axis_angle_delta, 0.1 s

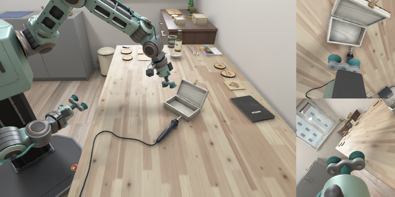R 402 220 147, -35 94 -4, 78 27 -56, 40. L 587 558 148, 35 20 -92, 94 -6 34, 40. Camera 991 -1 587, -55 58 -60, 72 69 0

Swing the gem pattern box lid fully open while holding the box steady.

done
